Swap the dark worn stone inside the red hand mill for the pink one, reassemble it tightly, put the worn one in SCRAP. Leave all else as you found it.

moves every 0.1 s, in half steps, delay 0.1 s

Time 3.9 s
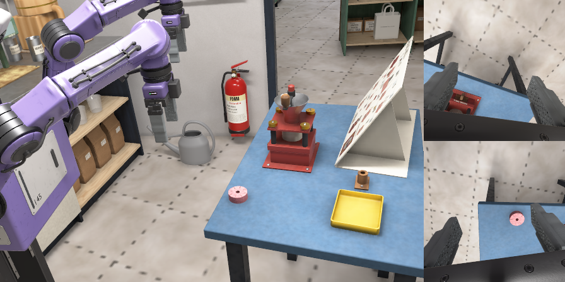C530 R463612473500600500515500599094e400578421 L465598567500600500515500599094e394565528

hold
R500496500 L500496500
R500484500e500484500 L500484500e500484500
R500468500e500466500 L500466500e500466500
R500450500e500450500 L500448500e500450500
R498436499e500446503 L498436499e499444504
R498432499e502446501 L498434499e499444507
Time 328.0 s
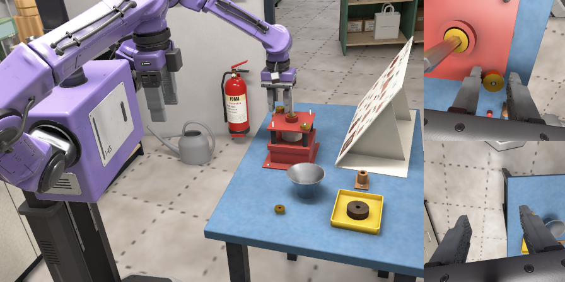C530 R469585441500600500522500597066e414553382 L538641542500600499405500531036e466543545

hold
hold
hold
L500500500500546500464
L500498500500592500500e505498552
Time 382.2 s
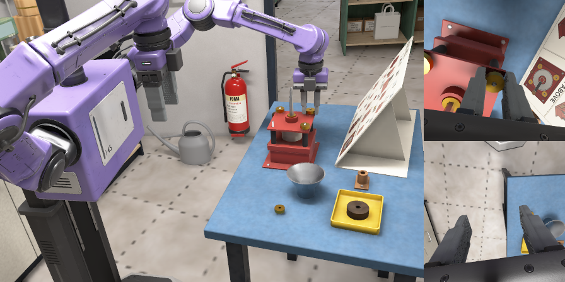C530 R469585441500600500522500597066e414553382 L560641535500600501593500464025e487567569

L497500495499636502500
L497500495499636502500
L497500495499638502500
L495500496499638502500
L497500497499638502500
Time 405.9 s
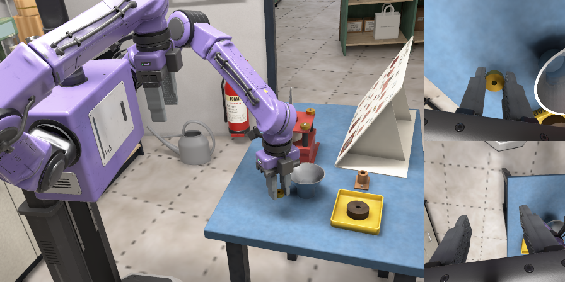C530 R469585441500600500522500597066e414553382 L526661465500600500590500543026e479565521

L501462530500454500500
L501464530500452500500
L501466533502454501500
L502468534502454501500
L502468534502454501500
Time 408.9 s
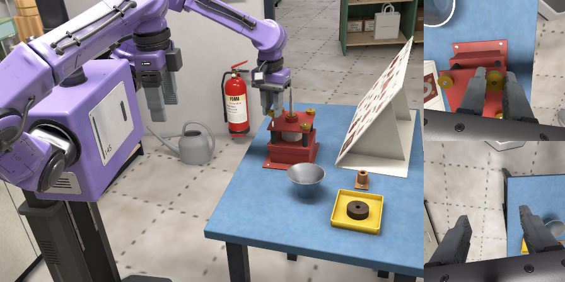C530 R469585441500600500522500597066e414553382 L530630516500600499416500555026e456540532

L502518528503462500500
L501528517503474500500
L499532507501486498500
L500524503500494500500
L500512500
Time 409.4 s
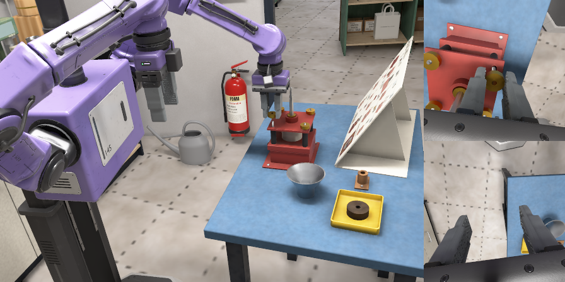C530 R469585441500600500522500597066e414553382 L530635521500600500406500535026e456540530

hold
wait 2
L500502500
L500504500
L500506500
L500508500
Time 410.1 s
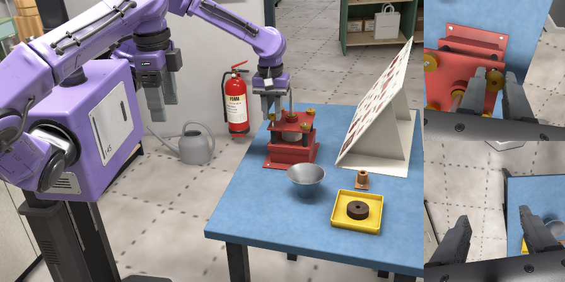C530 R469585441500600500522500597066e414553382 L530636521500600500406500535026e457541530

L498510499
L497512500
L499512502
L499512502
L500512500
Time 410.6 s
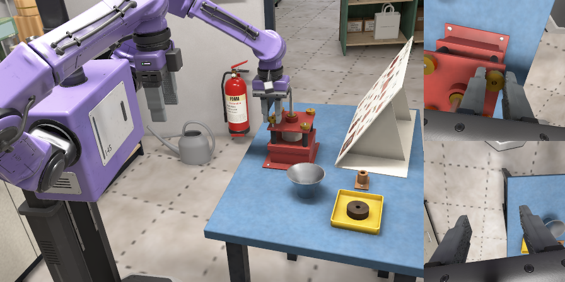C530 R469585441500600500522500597066e414553382 L530638521500600500406500535026e458541530

L498512499
L498512499
L500512500
L497512500
L497516500
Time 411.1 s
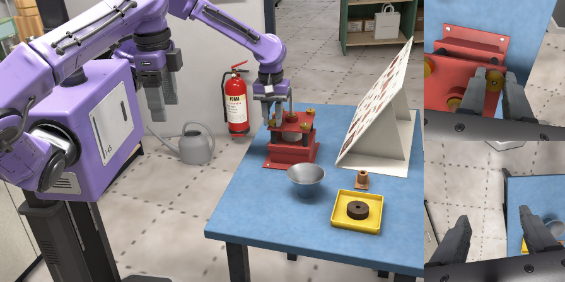C530 R469585441500600500522500597066e414553382 L531640521500600500406500535026e459542530

L500500500
hold
hold
hold
hold
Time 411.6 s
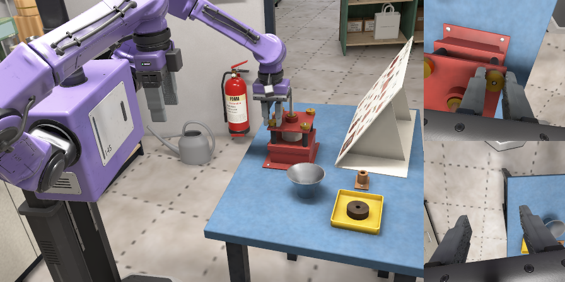C530 R469585441500600500522500597066e414553382 L531640521500600500406500535026e459542530

hold
L497500500499544502500
L497500500499590502500
L497500500499626502500
L498500499499636502500
L498500499499638502500
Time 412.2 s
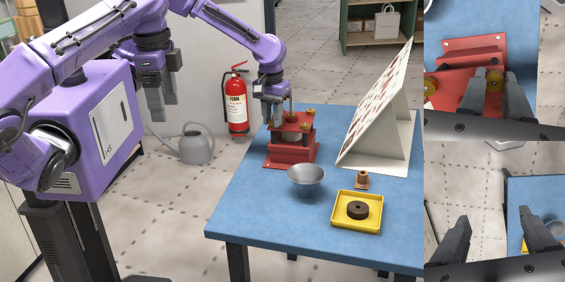C530 R469585441500600500522500597066e414553382 L530641521500600500428500569026e460541535

L498500499499638502500
L498500499499638502500
L498500499499638502500
L498500499500638500500
L498500499500636500500
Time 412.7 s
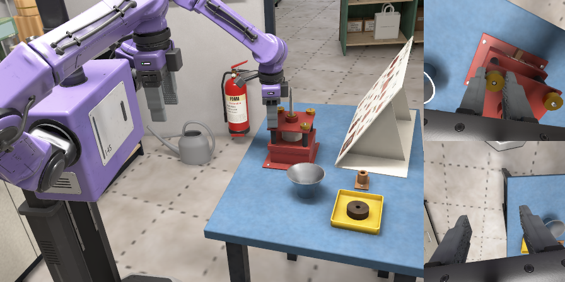C530 R469585441500600500522500598066e414553382 L530641521499600500523500597026e465542549

L500500497499636502500
L500500497499636502500
L500500497499638502500e526532571
L498500496497638500500
L498500496497638500500
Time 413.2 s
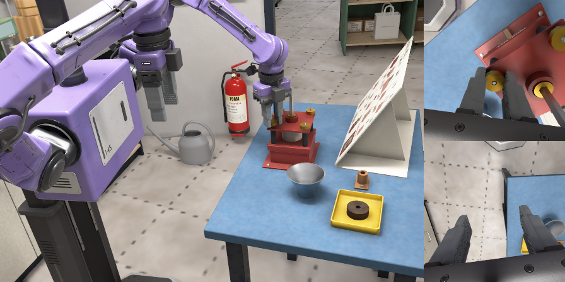C530 R469585441500600500522500598066e414553382 L530641521499600501595500530026e470546563

L498500496499636502500
L498500496499636502500
L497500497499636502500e524548555
L497500497499638502500
L497500497499638502500
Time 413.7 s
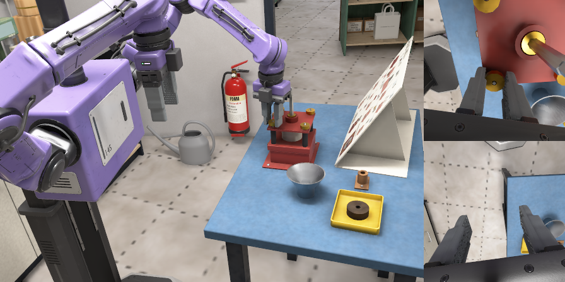C530 R469585441500600500522500597066e414553382 L531641521500600501575501433026e475555575

L497500497499638502500
L497500497499638502500
L497500497499638502500e516550533
L497500497499636502500
L497500497499636502500
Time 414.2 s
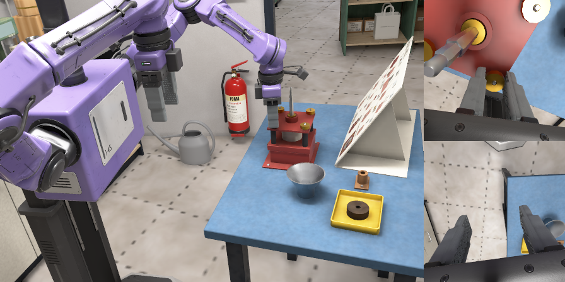C530 R469585441500600500522500597066e414553382 L531641521500600500480500402026e479565584

L498500499500630500500
L497500500500592500500
L497500500500548500500
hold
hold
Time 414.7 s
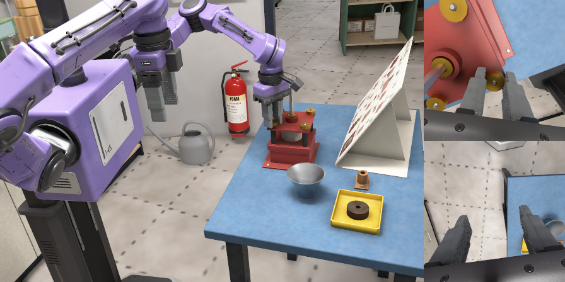C530 R469585441500600500522500597066e414553382 L531641521500600500416500446025e481572588

hold
L497500500500454500511
L497500500500408500500e494478489
L500498500500372500500
L500498500500364500500
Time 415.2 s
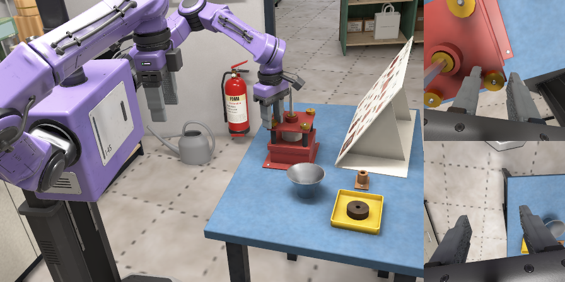C530 R469585441500600500522500597066e414553382 L530641521500600500429500430036e481570587

L500500500500362500500
L500500500500362500500e485456471
L500500500500362500500
L500498500500364500500
L500500500500364500500
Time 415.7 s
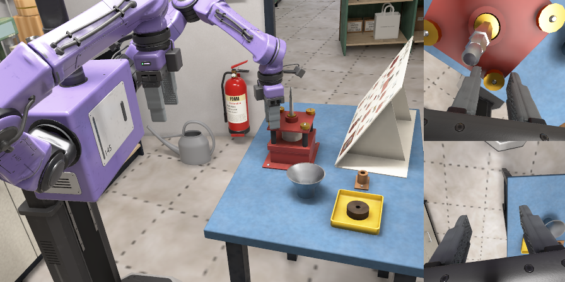C530 R469585441500600500522500597066e414553382 L530641521500600500523500403036e478561581

L500500500500364500500e481456457
L500500500500362500500
L500500500502362501500
L500498500502364501500
L498498499500364500500e478464443
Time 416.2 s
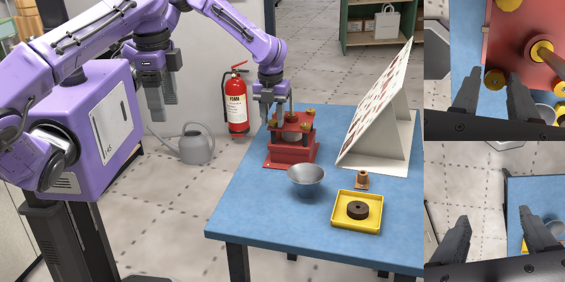C530 R469585441500600500522500597066e414553382 L530641521500600500596500471036e473551572

L500498500500364500500
L499500502500364500500
L499500502500364500500
L500500500500364500500
L498500499500362500500
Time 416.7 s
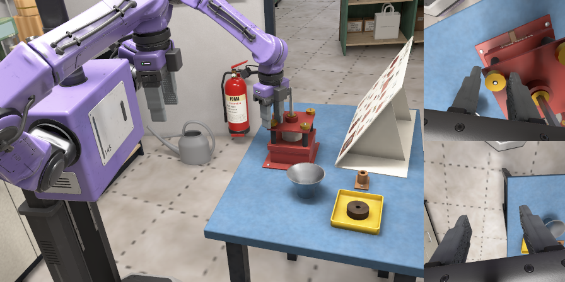C530 R469585441500600500522500597066e414553382 L530641521499600500574500567036e468544558

L500500500500362500500
L500500500500364500500
L500500500500364500500
L500500500500364500500
L500500500500364500500
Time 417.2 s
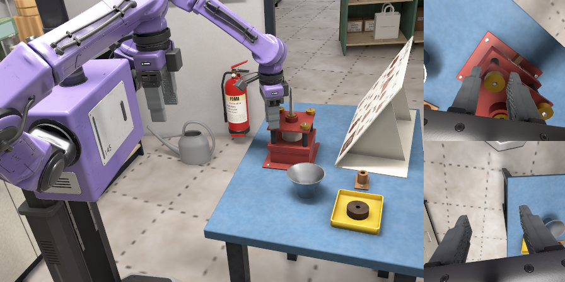C530 R469585441500600500522500597066e414553382 L530641521500600500481500598036e463541543

L500500500500364500500
L500500500500370500500e487506457
L500500500500408500500
hold
hold
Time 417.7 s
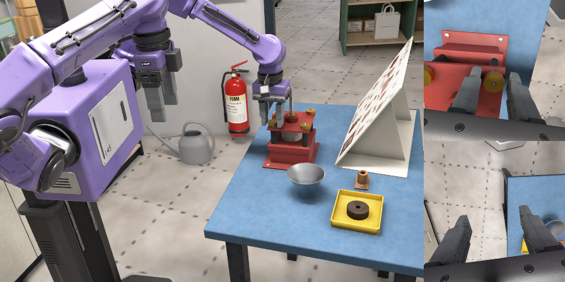C530 R469585441500600500522500597066e414553382 L530641521500600500408500540036e460542531

hold
hold
L500500500500546500464
L500500500500592500500
L500500500500628500500
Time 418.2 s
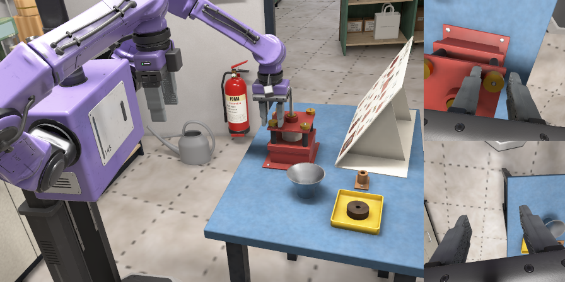C530 R469585441500600500522500597066e414553382 L530641521500600500408500539028e460542532

L499500502500636500500
L500500500500636500500
L500500500499636502500
L500500500499638502500
L501500498499638502500
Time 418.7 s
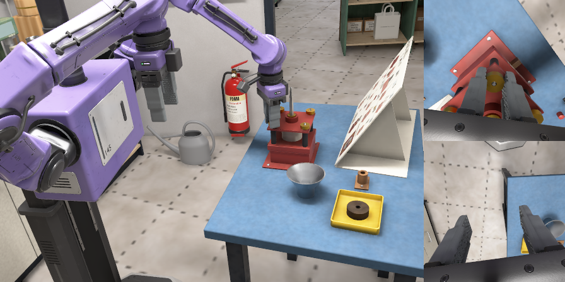C530 R469585441500600500522500598066e414553382 L530641521500600500482500598024e464541545

L501500498500638500500e526518573
L500500497500636500500
L500500497500636500500
L500500497499636502500
L501500496499636502500
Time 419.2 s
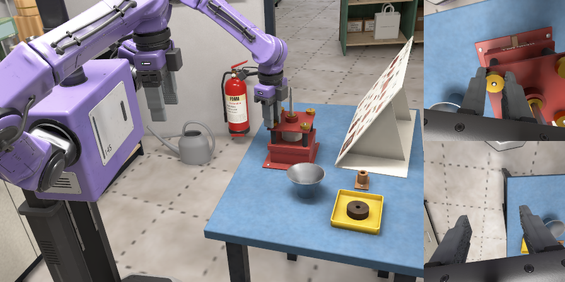C530 R469585441500600500522500598066e414553382 L530641521500600501576500566024e469544560

L500500494499638502500
L498500496499638502500e526542562
L498500496499638502500
L498498496499636502500
L497498495499636502500
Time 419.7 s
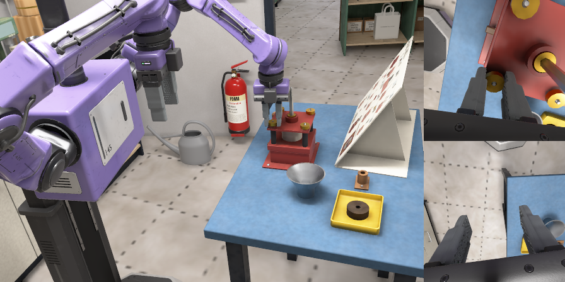C530 R469585441500600500522500598066e414553382 L531641521500600501595500468024e474552573

L497498495499636502500e522550545
L495498496499638502500
L495498496499638502500
L495498496499638502500
L494498498499636502500
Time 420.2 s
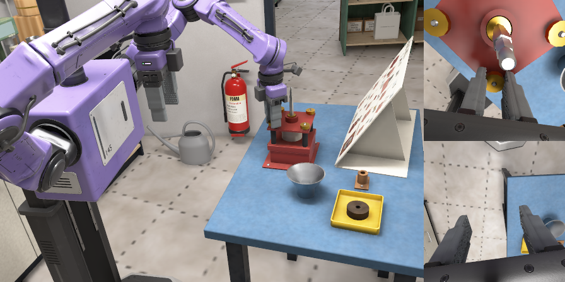C530 R470585441500600500522500597066e414553382 L531641521501600501522500402024e478562582

L496498499502636501500e516546524
L496498499502638501500
L496498499502630501500
L497498500502592501500
hold
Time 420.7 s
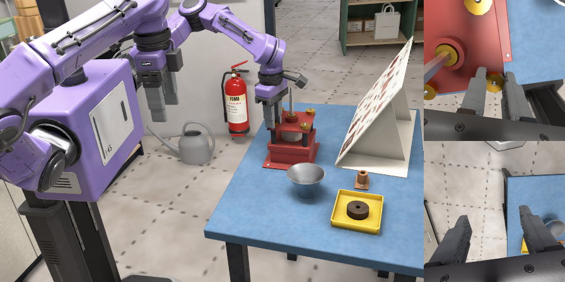C530 R469585441500600500522500597066e414553382 L531641521501600500428500431024e481572588

L497498500500514500500
hold
hold
L496498502502454501512
L496498502502408501500
